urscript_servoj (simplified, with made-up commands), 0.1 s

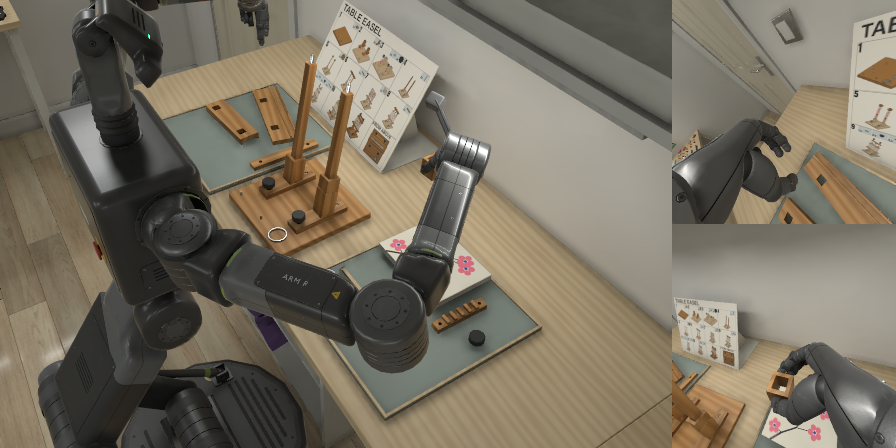R joints 102 65 -88 101 107 -53 46, 502 -203 1151, -11 65 -75, 99 7 -9, 28, tips 14 25 124, 23 68 125, 7 68 125, -10 43 56, -22 42 51. L joints 125 66 -122 88 -113 83 -99, 503 521 1092, 0 0 -100, -50 -87 0, 32, tips 15 -23 124, 24 -70 125, 6 -70 125, -10 -40 66, -21 -39 59. Torso joints 328. Base. Camera -138 -875 1887, 38 61 -70, 85 -53 0
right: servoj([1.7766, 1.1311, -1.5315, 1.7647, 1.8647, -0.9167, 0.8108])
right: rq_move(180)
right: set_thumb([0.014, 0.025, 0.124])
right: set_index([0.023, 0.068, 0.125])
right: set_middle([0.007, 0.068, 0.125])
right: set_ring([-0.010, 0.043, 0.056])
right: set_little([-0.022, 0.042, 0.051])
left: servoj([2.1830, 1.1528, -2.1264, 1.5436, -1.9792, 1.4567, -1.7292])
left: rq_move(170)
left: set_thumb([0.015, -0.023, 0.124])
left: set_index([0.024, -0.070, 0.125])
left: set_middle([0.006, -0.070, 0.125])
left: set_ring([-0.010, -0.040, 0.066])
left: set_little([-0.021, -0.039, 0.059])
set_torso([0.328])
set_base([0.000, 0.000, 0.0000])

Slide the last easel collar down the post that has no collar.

right: servoj([1.8781, 1.0116, -1.5433, 1.7851, 1.8122, -0.9654, 1.0179])
right: rq_move(220)
right: set_thumb([0.017, 0.051, 0.116])
right: set_index([0.022, 0.054, 0.121])
right: set_middle([0.006, 0.055, 0.120])
right: set_ring([-0.010, 0.043, 0.055])
right: set_little([-0.021, 0.041, 0.051])
left: servoj([2.1813, 1.1530, -2.1269, 1.5433, -1.9793, 1.4546, -1.7285])
left: rq_move(169)
left: set_middle([0.006, -0.071, 0.125])
left: set_ring([-0.010, -0.040, 0.065])
set_base([0.000, 0.000, -0.0001])
